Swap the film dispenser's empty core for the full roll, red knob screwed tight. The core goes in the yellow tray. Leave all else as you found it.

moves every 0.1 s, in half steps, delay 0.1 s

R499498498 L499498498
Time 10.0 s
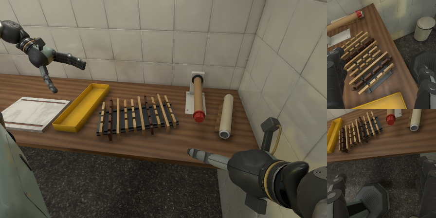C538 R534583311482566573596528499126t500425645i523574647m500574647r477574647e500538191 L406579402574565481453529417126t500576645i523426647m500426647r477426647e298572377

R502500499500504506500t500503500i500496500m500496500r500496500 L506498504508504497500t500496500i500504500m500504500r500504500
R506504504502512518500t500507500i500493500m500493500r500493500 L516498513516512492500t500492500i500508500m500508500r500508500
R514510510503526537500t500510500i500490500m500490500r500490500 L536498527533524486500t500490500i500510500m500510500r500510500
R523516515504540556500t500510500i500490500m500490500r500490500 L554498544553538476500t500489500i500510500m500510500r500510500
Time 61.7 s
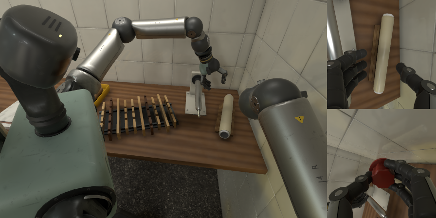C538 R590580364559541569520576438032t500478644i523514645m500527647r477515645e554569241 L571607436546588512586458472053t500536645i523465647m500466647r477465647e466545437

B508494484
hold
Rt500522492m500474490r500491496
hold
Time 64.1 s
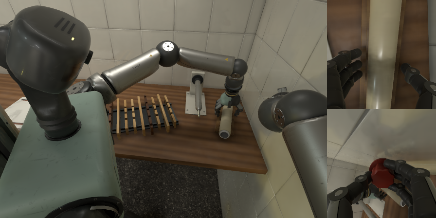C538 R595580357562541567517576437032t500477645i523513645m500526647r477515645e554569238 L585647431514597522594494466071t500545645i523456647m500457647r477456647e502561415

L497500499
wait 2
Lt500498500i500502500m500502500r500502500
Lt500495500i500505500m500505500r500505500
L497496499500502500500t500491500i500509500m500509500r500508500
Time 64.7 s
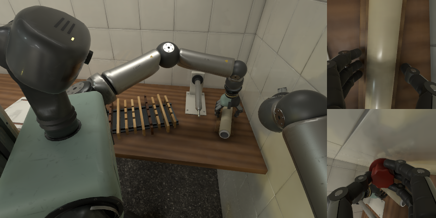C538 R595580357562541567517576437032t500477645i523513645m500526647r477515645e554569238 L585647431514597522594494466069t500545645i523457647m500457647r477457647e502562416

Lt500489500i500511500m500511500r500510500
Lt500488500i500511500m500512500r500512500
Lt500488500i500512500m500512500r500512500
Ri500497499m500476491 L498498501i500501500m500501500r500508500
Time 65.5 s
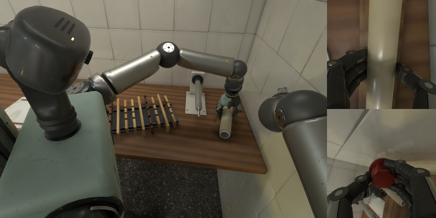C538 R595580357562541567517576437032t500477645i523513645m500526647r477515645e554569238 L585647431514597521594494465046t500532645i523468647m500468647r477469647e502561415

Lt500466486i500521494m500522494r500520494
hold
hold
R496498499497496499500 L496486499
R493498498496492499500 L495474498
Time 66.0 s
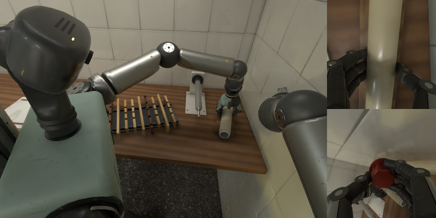C538 R595580357561542567518575437032t500477645i523513645m500527647r477515645e554569237 L585647431514597522594494465045t500531645i523469647m500469647r477470647e502561415

R490496495491488499500 L496450495
R485494495487482498500 L491430488
R483496494482478498500 L482430462501498497500
R483496494482476498500 L468444435499496496500
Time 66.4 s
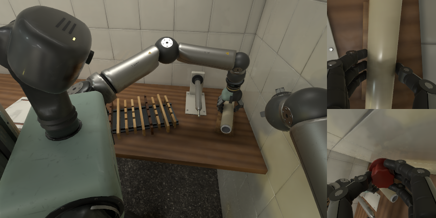C538 R593580356553548570527569432032t500477645i523513645m500527647r477515645e553568236 L584635428515596522594493466045t500531645i523469647m500469647r477470647e499554415

R485496495482476498500 L459466413498496494500e476464509
R488496496482478498500 L456482403497498492500e477460502
R488498496487482498500 L451490396498498494500e483466495
R490498497491488499500 L451490395498496494500e489466487
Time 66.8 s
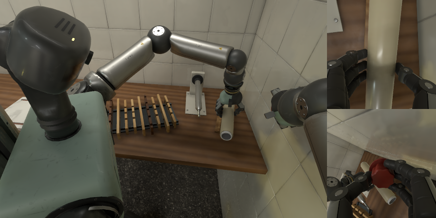C538 R590580356543556571539560430032t500477645i523513645m500527647r477515645e553566236 L575631407519596521594488468045t500531645i523469647m500469647r477470647e493546417

R495498498496494499500 L453490396498496494500e494466477
R496498499 L452490392498496494500e499472475
L452490392498496494500e503472467
L453488396498496494500e503466456
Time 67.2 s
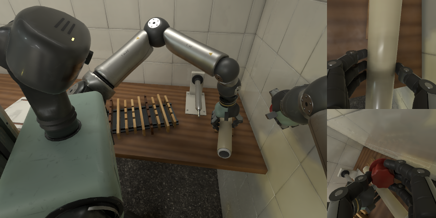C538 R590580355541557571541558430032t500477645i523513645m500527647r477515645e553565236 L565629385523595521594483471045t500531645i523469647m500469647r477470647e492539412

L451490396498496494500e507472455
L452490398497498492500e509480454
L453490394497498492500e505468438
L451490395496496495500e505468432
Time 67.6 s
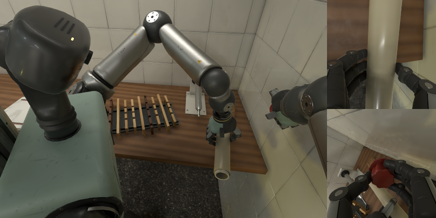C538 R590580355541557571541558430032t500477645i523513645m500527647r477515645e553565236 L556628362528594520594478473045t500531645i523469647m500469647r477470647e493532400

L443488402497494491500e505476443
L433490416495492487500e501484457
L415490448494488477500e484476478
L406488481492484471500e460456485
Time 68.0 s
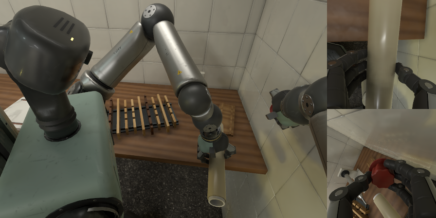C538 R590580355541557571541558430032t500477645i523513645m500527647r477515645e553565236 L542626344537591520592467480045t500531645i523469647m500469647r477470647e492526391

L423490505491486476500e459458492
L451494512494492483500e474476499
L477496508497496492500
hold
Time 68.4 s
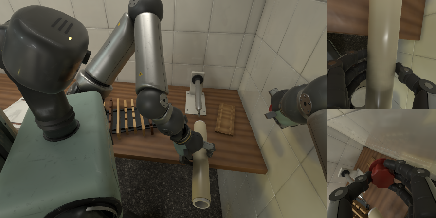C538 R590580355541557571541558430032t500477645i523513645m500527647r477515645e553565236 L531625345548586519588454487045t500531645i523469647m500469647r477470647e486520389

hold
hold
L496496501
hold
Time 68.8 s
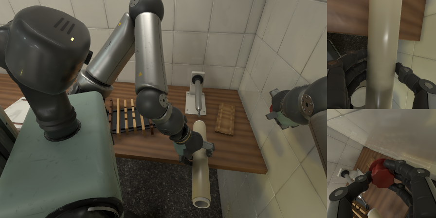C538 R590580355541557571541558430032t500477645i523513645m500527647r477515645e553565236 L531625345548586519588454488045t500531645i523469647m500469647r477470647e486520389

R496496501 L496498501
R496496501 L497498503
hold
L496496501
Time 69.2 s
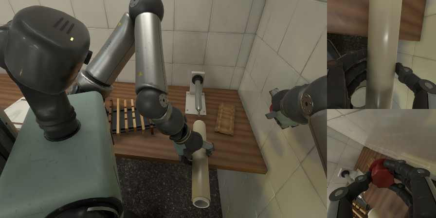C538 R590580355541557571541558430032t500477645i523513645m500527647r477515645e553565236 L531625346548586519588454488045t500531645i523469647m500469647r477470647e486520390

hold
hold
L498496507
L501498519502498499500
L502500535
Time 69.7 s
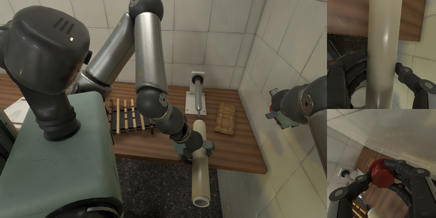C538 R590579355541557571541558430032t500477645i523513645m500527647r477515645e553565236 L531625347548586520588454488045t500531645i523469647m500469647r477470647e486520391

L505500547502498499500
L505498554
L505498554502500499500
L504496552
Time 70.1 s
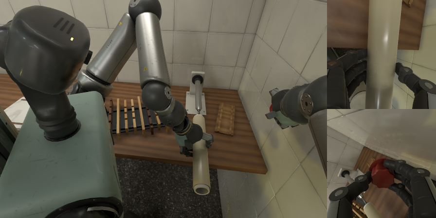C538 R590580355541557571541558430032t500477645i523513645m500527647r477515645e553565236 L533626358548586521588454488045t500531645i523469647m500469647r477470647e483522400

L504496552e479508546
L504496552e477508547
L505496554e476512549
L506496562
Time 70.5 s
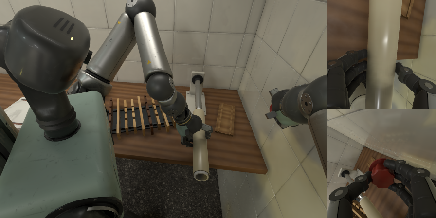C538 R590579355541557571541558430032t500477645i523513645m500527647r477515645e553565236 L535626369548586521588454488045t500531645i523469647m500469647r477470647e478524411

L507496572
L510496586
L512494596
L511494605e438538574
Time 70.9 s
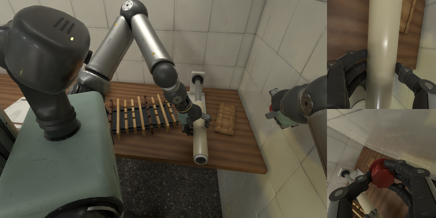C538 R590580355541557571541558430032t500477645i523513645m500527647r477515645e553565236 L537626387547586520588454488045t500531645i523469647m500469647r477470647e469530427

L511496605e436540568
L511494605502500499500e439542561
L511494600e447556558
L512494602e452564554
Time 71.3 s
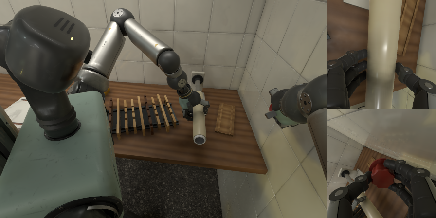C538 R590579356541557571541558430032t500477645i523513645m500527647r477515645e553565236 L540626410547586521588454488045t500531645i523469647m500469647r477470647e455540442

L513496604e453556545
L513496604e458554537
L510496598e466554529
L509496584e475538520
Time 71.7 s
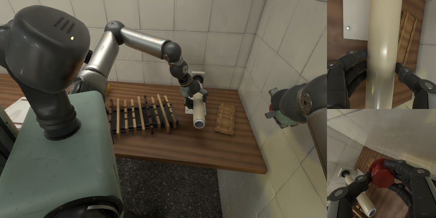C538 R590580356541557571541558430032t500477645i523513645m500527647r477515645e553565236 L543626433547586520588454488045t500531645i523469647m500469647r477470647e445553450

L509494565
L506494545
L502494533
L501494521
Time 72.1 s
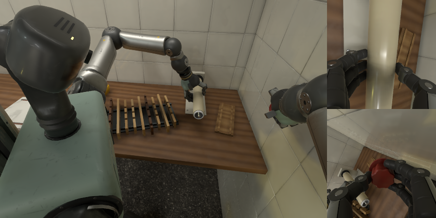C538 R590580356541557571541558430032t500477645i523513645m500527647r477515645e553565236 L545626444547586520588454488045t500531645i523469647m500469647r477470647e441557452

L501494515502498499500
hold
L498494513m500520495r500519495
hold
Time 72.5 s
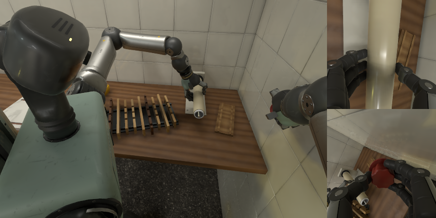C538 R590579355541557571541558430032t500477645i523513645m500527647r477515645e553565236 L545626444547586520588455488045t500531645i523469647m500468647r477470647e441557452

hold
L496498501500500500500
hold
hold
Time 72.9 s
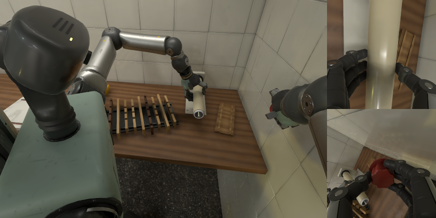C538 R590579356541557571541558430032t500477645i523513645m500527647r477515645e553565236 L545627444547586520588455488045t500531645i523469647m500469647r477470647e441557452

hold
hold
L497496499
hold
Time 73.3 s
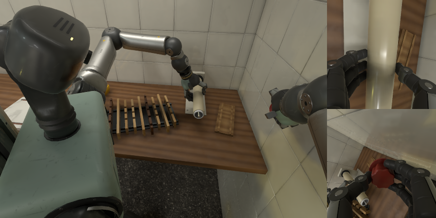C538 R590579356541557571541558430032t500477645i523513645m500527647r477515645e553565236 L545627444547586520588455488045t500531645i523469647m500468647r477470647e441557452

hold
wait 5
L497498499t500471489i500517496m500518496r500517496
Lt500487497i500507499m500507499r500507499
Lt500501500i500499500m500500501r500499500
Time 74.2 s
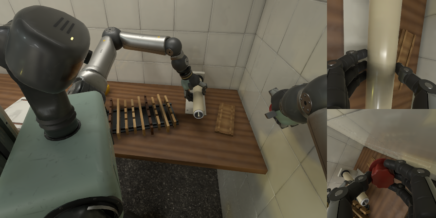C538 R590579356541557571541558430032t500477645i523513645m500527647r477515645e553565236 L545627444547586520588455488045t500531645i523469647m500468647r477469647e442557452

Lm500499500
Lt500501500
Li500499500m500499500r500500499
Lt500501500i500498500m500498500r500498500
Lt500506500i500494500m500494500r500494500
L499498496t500511500i500492500m500492500r500490500
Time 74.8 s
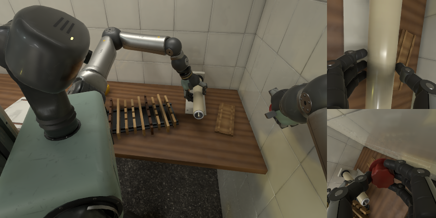C538 R590579356541557571541558430032t500477645i523513645m500527647r477515645e553565236 L545627444547586520588455488053t500535645i523465647m500465647r477465647e441557452

Lt500512500i500491500m500491500r500490500
Rt500524490m500476492r500493498 Lt500508500
Lr500497500
Lm500499499
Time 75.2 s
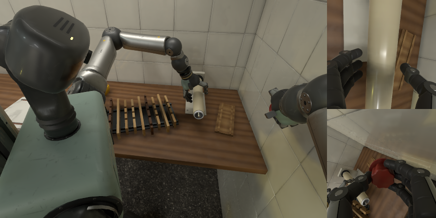C538 R590580356541557571541558430032t500477645i523513645m500527647r477515645e553565236 L545627444547586520588455488071t500545645i523457647m500456647r477456647e442557452

hold
hold
R491490505504498501500
R484482514509496501500
R463472533520492503500
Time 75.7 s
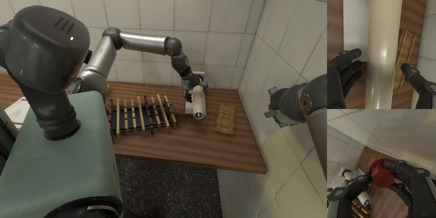C538 R588578357540555573542560432032t500477645i523513645m500527647r477515645e553565237 L545627444547586520588455488071t500545645i523456647m500456646r477456647e442557452

R441464554534486505500
R419482559543484508500
R405512556546482509500 L497496499
R403552538541484506500t500523490i500497499r500493497 L497490503
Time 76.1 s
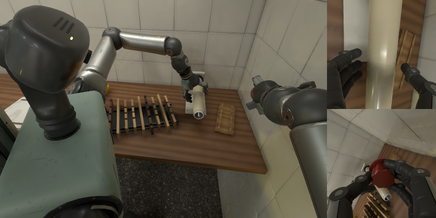C538 R572575370528534590544579457032t500477645i523513645m500527647r477515645e555577235 L544627444547586520588455488071t500545645i523456647m500456646r477456647e442557452

R416582514531488504500 L495482508501500497500
R423602498525490504500 L484466504
R427608493520492503500r500492497 L474450493
R428612490518492504500t500524490i500496499m500475491e464608466 L467438480502500499500
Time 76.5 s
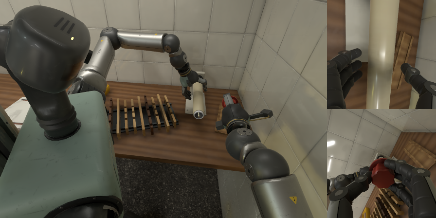C538 R555595372520517597544586476032t500478644i523514645m500527647r477515645e551601228 L542620445548585521588454488072t500545645i523456647m500456646r477456647e438556452

R431610491518492504500e457604471 L464434473503502501500
R434608494518492502500 L478440446510514505500
R434606501518492502500 L495450417522528507500e532442471
R453582522515494501500 L511466390531540510500e549416454
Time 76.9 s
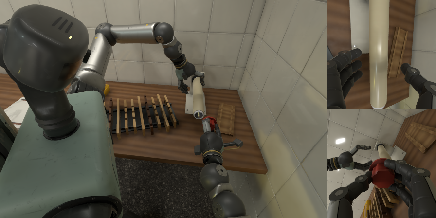C538 R540619371514505599543590489032t500478644i523514645m500527647r477515645e541623224 L537608434548585523587457475072t500545645i523456647m500456646r477456647e438549449

R474552546511496500500 L517476377535548513500e563410441
R489524551 L508478376537550514500e564418436
R499508537 L495476387535548513500e550434439
R499498520 L489476410527538509500e529442445
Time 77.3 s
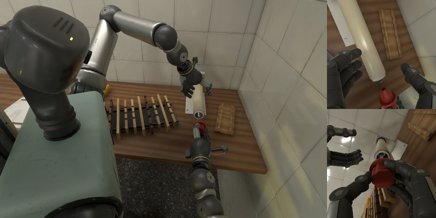C538 R538626381513500599543590495032t500478644i523514645m500527647r477515645e540632233 L539603409549582528574477437072t500545645i523456647m500456646r477456647e450531436

L491482440517526506500e511452453
L495490470e501472474
R500498500 L497498491501504502500e499490492
Le501500502
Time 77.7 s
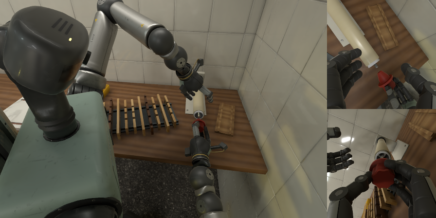C538 R538626381513500599543590494032t500478644i523514645m500527647r477515645e540632234 L538601401550582528566485427072t500545645i523456647m500456646r477456647e451524429

hold
hold
hold
L499496498
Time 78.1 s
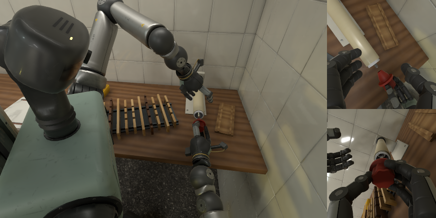C538 R538626381513500599543590494032t500478644i523514645m500527647r477515645e540632234 L538601401550582528566485427072t500545645i523456647m500456646r477456647e451524430

R499500496 L499496496
hold
R499498498
hold
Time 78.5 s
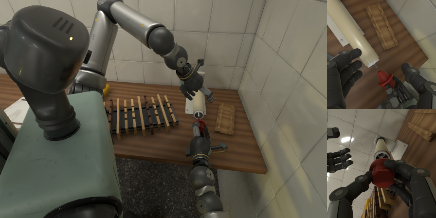C538 R538626381513500599543590494032t500478644i523514645m500527647r477515645e540632234 L538600401550582528566485427072t500545645i523456647m500456646r477456647e451524429

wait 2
R500496500502502499500
R499494503
R499494504
R501496508
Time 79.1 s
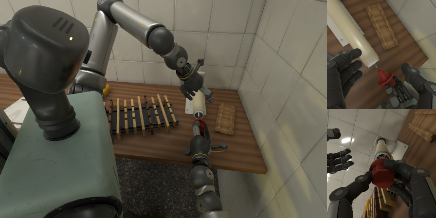C538 R538625382514499599543590495032t500478644i523514645m500527647r477515645e540632235 L538600401550582528566485427072t500545645i523456647m500456646r477456647e451524429

R499498509
R499498509
R500498511
R500498511
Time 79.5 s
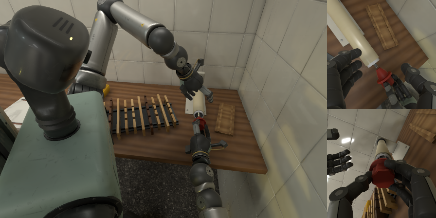C538 R538625384514499599543590495032t500478644i523514645m500527647r477515645e541633237 L538600401550582528566485427072t500545645i523456647m500456646r477456647e451524429

R499498509
R499498509
R499498509
R500498511
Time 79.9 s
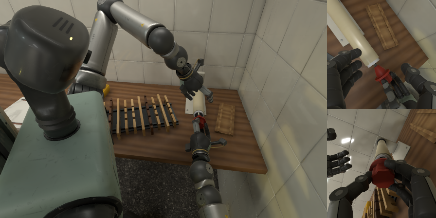C538 R539625387514499599543590495032t500478644i523514645m500527647r477515645e541633240 L538600401550582528566485427072t500545645i523456647m500456646r477456647e451524429

R502498510
R501498508
R499498509
R499498509
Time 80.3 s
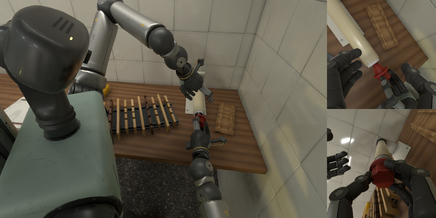C538 R539625389514499599543590495032t500478644i523514645m500527647r477515645e541634242 L538600401550582528566485427072t500545645i523456647m500456646r477456647e451524429

R499498509
R500498511
R500498511
R501498508
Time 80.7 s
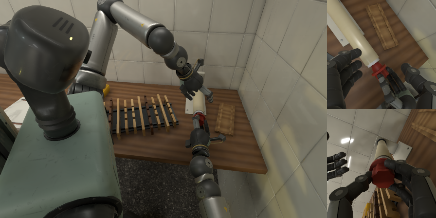C538 R539625392514500599543590495032t500478644i523514645m500527647r477515645e542634245 L538600401550582528566485427072t500545645i523456647m500456646r477456647e451524429

R501498508
R499498509
R499498509
R501498508
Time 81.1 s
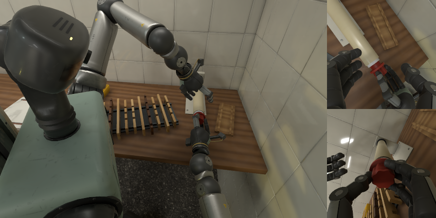C538 R540625394514500599543590494032t500478644i523514645m500527647r477515645e542634247 L538600401550582528566485427072t500545645i523456647m500456646r477456647e451524429

R500496511
R500496513
R500498511
R497498499
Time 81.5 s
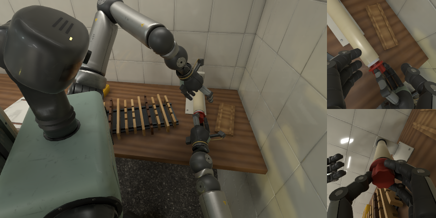C538 R540625395514500599543590494032t500478644i523514645m500527647r477515645e542634249 L538600401550582528566485427072t500545645i523456647m500456646r477456647e451524429

hold
hold
hold
hold
hold
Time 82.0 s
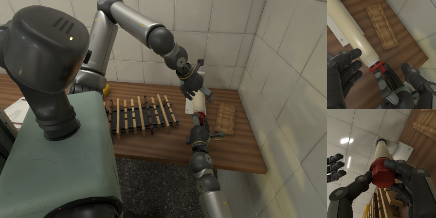C538 R540625395514500599543590494032t500478644i523514645m500527647r477515645e542634248 L538600401550582528566485427072t500545645i523456647m500456646r477456647e451524429

R501498502508500544500
R501498502515500588500
R501498502516500609500
R501496502517500615500
